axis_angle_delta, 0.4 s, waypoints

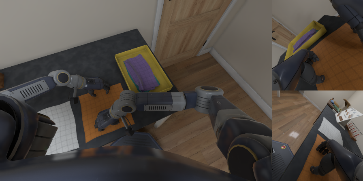R 189 152 15, 1 1 -100, -44 90 0, 59, tips 15 10 124, 21 84 126, 4 84 125, -13 81 122, -27 83 109. L 362 237 15, 1 -1 -100, -44 90 -1, 56, tips 15 -12 124, 21 -80 125, 4 -86 125, -13 -81 122, -27 -83 109. Base. Head 6 64. Camera 92 7 653, 43 4 -90, 10 -99 0

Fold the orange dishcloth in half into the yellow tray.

right position: 0.0 0.0 -0.3; rotation: 0.78 0.59 0.18 0.2; gripper: 3.0; thumb: 0.1 1.8 -0.2; index: 0.0 -1.2 -0.1; middle: 0.0 -0.9 -0.1; ring: 0.0 -0.9 0.0; little: 0.0 -0.8 0.0
left position: 0.0 -0.1 -0.2; rotation: -1.00 0.00 -0.08 0.4; gripper: 3.0; thumb: 0.0 -1.6 -0.1; index: 0.0 0.9 -0.1; middle: 0.0 1.0 -0.1; ring: 0.0 0.9 0.0; little: 0.0 0.9 0.0
base: 0.0 0.0 0.0
head: 0.0 -0.1
